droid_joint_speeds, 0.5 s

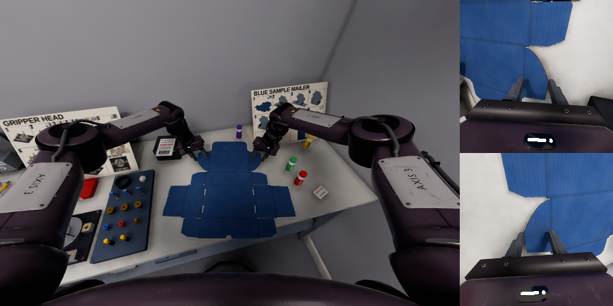R joints 88 20 -116 53 -56 27 130, 625 -141 21, 0 27 -96, 0 96 27, 50. L joints 85 24 -106 53 -62 23 124, 623 146 30, 0 -33 -94, -1 94 -33, 51. Torso joints 767. Base. Head 0 49. Camera 136 0 624, 65 0 -76, 0 -100 0

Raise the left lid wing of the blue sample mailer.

[0.09, 0.15, 0.11, 0.19, 0.05, 0.12, 0.06, 0.55, 0.08, 0.02, 0.09, 0.13, 0.00, 0.08, 0.12, 0.54, 0.000, 0.000, 0.000, 0.000, 0.00, 0.00]
